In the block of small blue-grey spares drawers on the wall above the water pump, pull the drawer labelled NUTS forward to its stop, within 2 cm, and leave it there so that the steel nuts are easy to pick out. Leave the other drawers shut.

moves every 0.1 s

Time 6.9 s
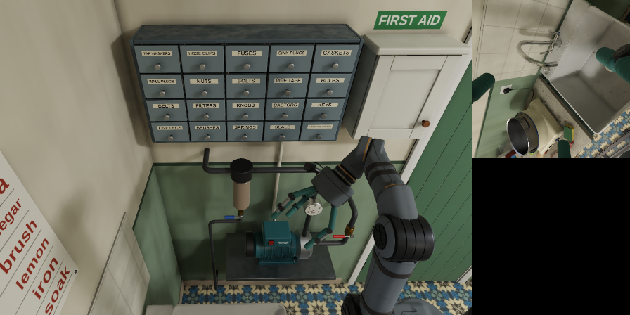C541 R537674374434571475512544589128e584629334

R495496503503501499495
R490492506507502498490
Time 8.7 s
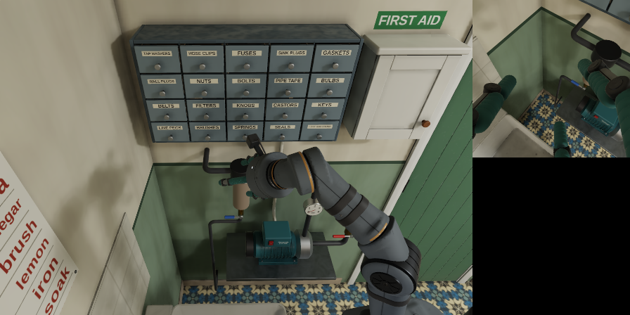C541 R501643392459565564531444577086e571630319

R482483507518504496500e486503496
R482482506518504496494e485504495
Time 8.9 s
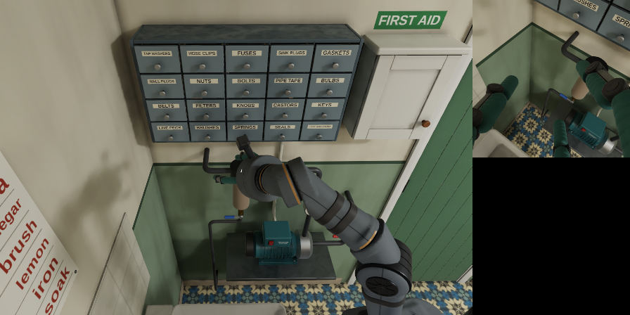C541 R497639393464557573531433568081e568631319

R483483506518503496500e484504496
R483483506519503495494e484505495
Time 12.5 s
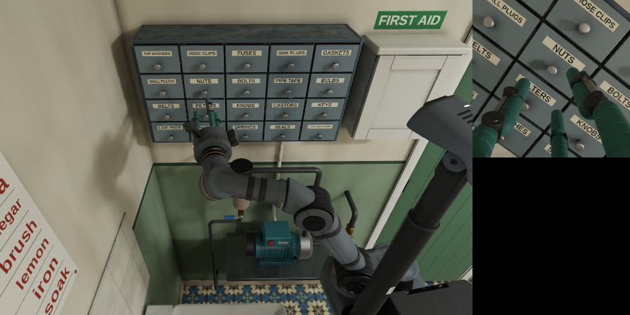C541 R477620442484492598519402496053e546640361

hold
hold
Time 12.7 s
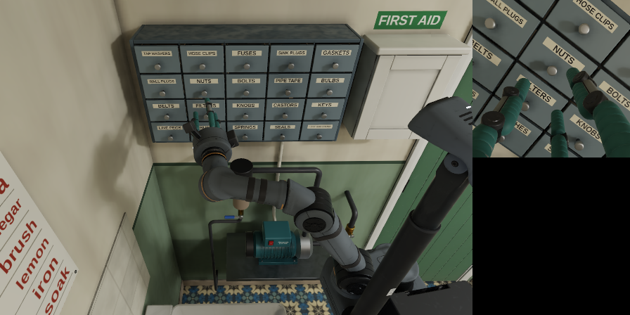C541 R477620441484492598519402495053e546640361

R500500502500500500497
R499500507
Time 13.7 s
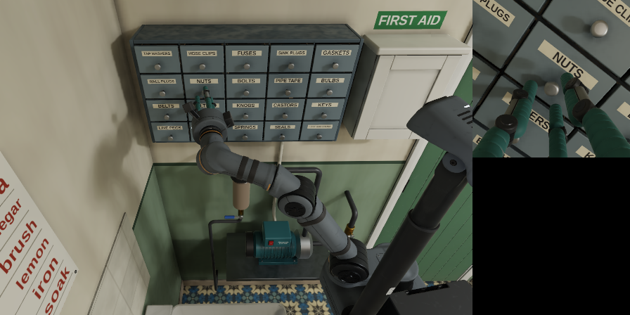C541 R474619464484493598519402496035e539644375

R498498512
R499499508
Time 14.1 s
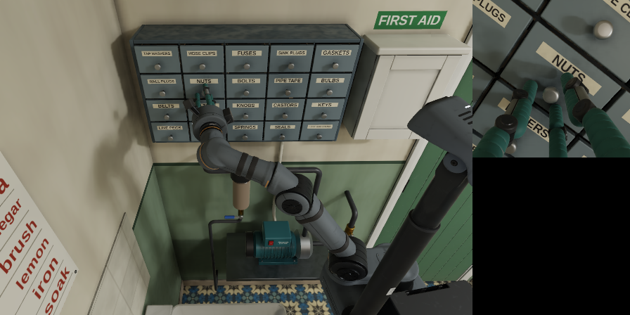C541 R473618467484493598519402496035e538646378

R499500500501500500497
hold
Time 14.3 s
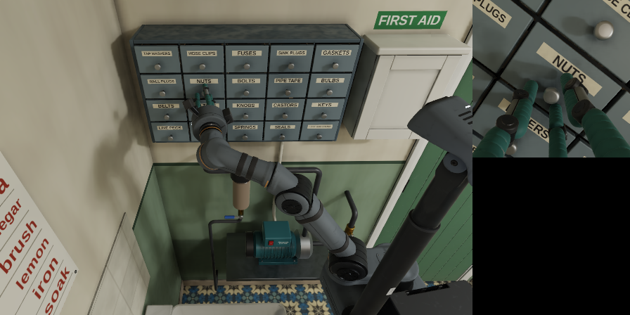C541 R473618467484492598519402495032e538646378

R500500500500500500466
hold
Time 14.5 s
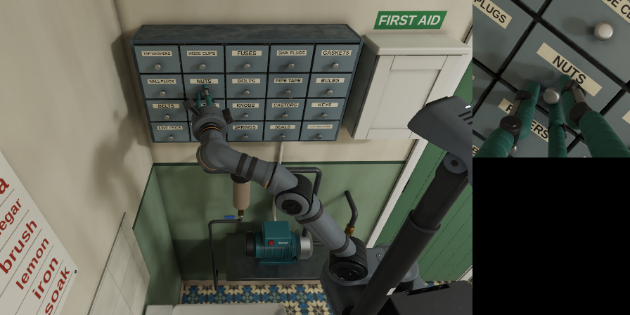C541 R473618467484492598519402495025e538646378

hold
hold
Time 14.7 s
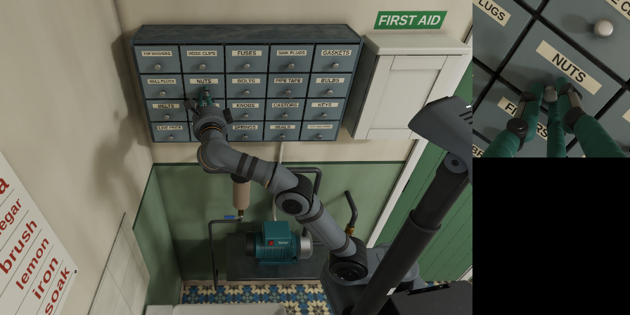C541 R474619467484493598519402496019e538646378

hold
hold
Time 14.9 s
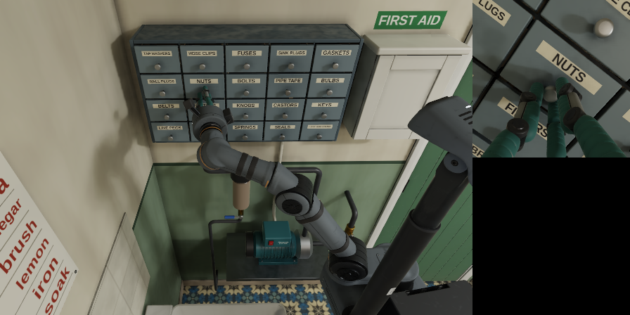C541 R474619467484493598519402496019e538646378

hold
hold
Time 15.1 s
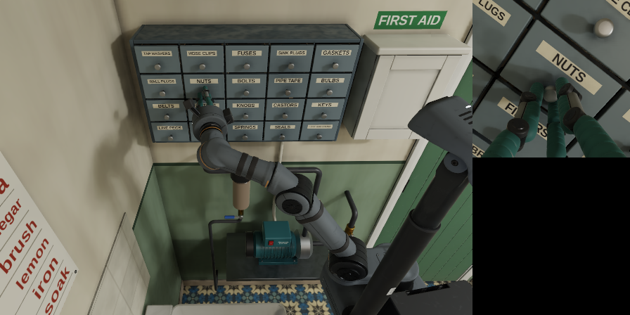C541 R474619467484493598519402496019e538646378

R499498494
R499498488
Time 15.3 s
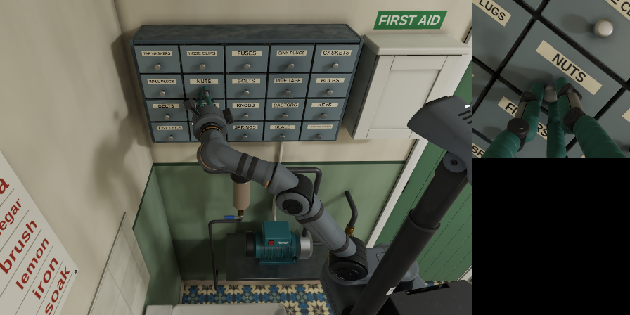C541 R474619467484493598519402496019e538645378

R499498479
R499498470
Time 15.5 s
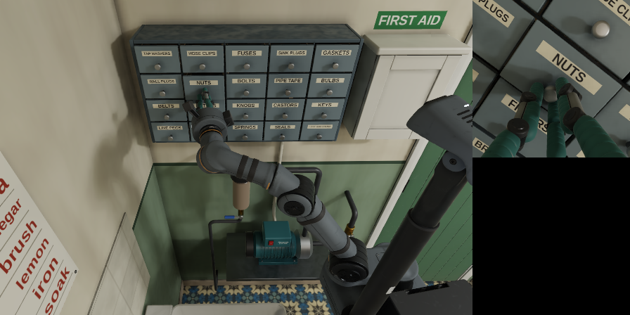C541 R474619463484493598519402496019e539645376

R500499464
R500499462
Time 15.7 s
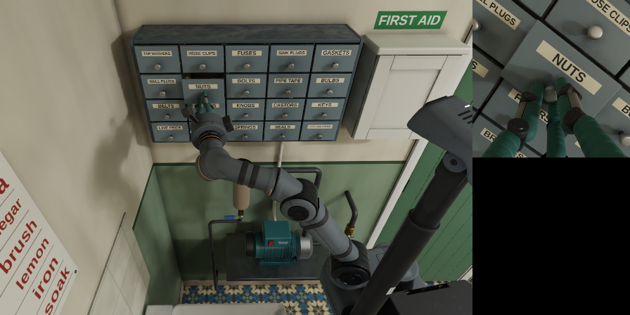C541 R474619455484492598519402495019e540644371

R500499463
R500499466
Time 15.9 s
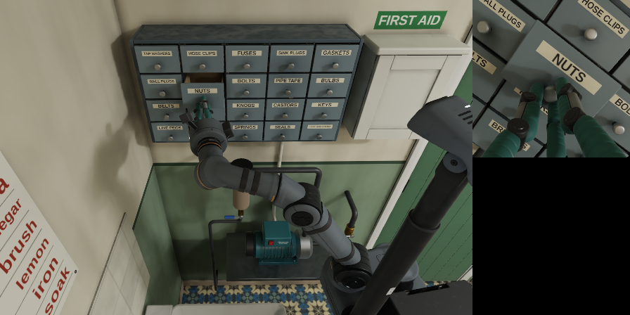C541 R474619448484492598519402495019e541643367

R500499472
R500499478
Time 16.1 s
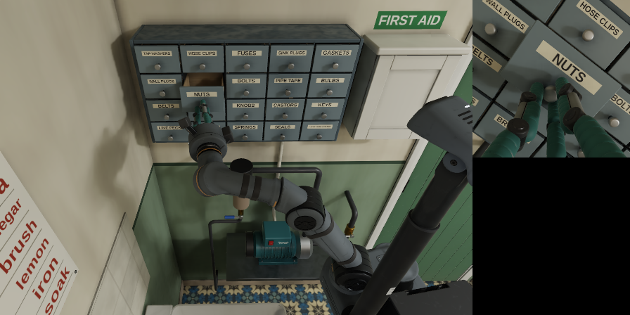C541 R474619443484492598519402495019e541643363

R500499483
R500499486
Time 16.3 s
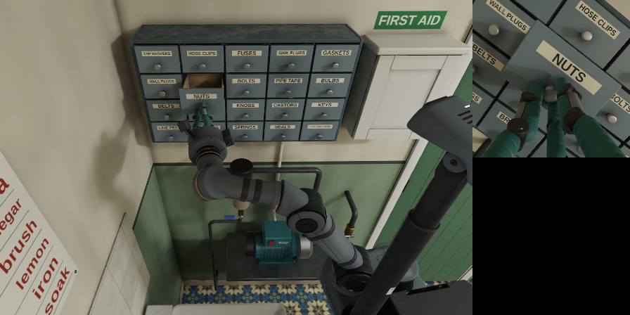C541 R474619440484492598519402495019e541642361

R500499489
R500499491
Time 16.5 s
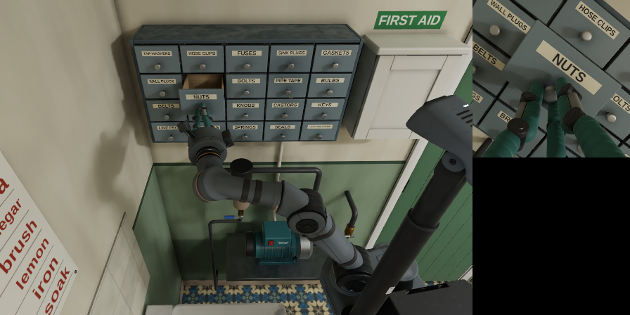C541 R474619440484492598519402495019e542642361

hold
R500499491
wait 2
R500499490500500500540
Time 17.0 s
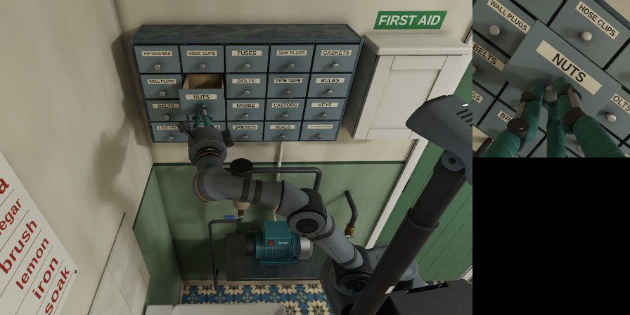C541 R474619440484492598519402495019e542642360

R500499489500500500540
R500499489500499500540
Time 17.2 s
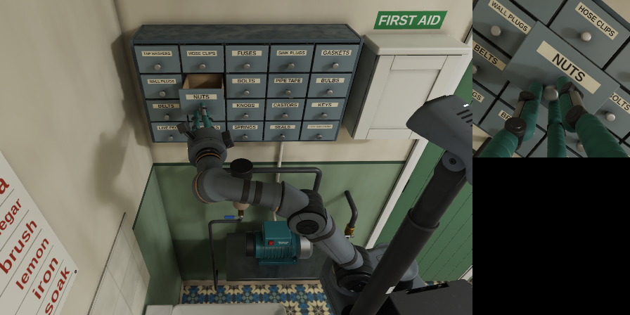C541 R474618437484492598519402495025e542643359

R500500495500500500540
R500501496500500500540
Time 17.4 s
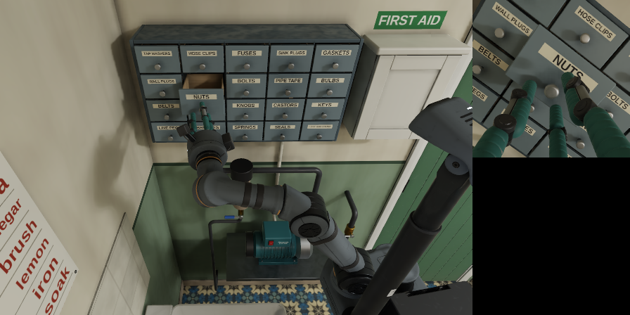C541 R474618435483492598519402495041e542642359

R500501490500500500540
R501500479500500500533
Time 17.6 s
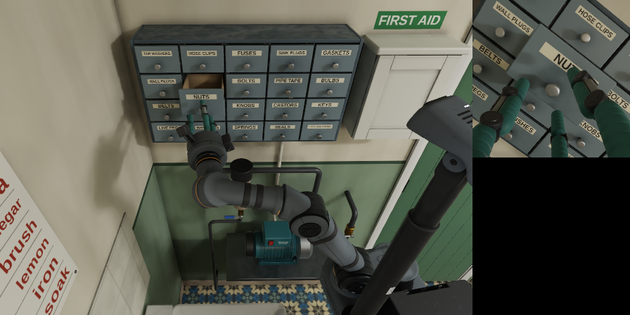C541 R474619434483492598519402495059e542642358

R501499470e499500489
R501499468e498500490
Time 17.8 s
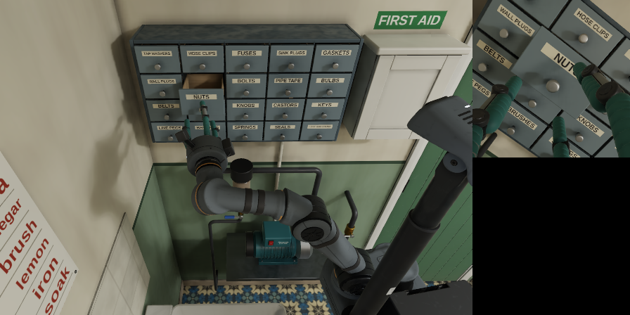C541 R474618427483492598519402495077e543642355

R500501474e498501491
R500501481e497501492
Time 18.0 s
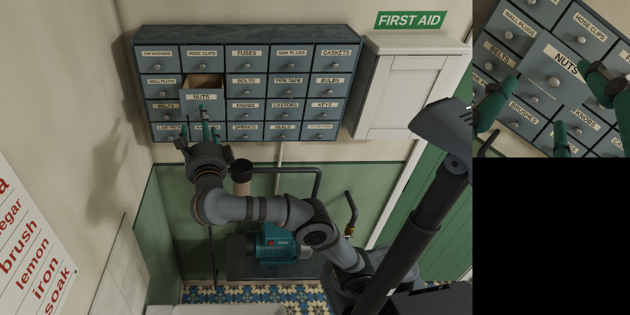C541 R474618421483492598519402495083e542642353

R501500486e497502494
R501500489e498502495
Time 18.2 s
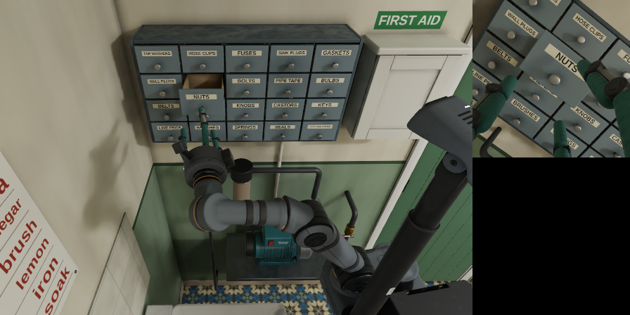C541 R474618418483492598519402495083e542642351

R500500492e498502496
Re498501498
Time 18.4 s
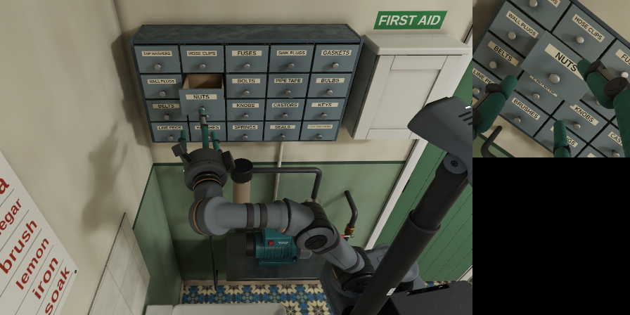C541 R474618416483492598519402495083e542643350

R500501500
hold
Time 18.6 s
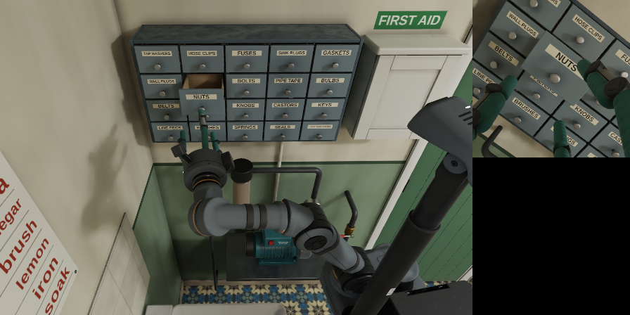C541 R474618416483492598519402495083e542643350

hold
hold
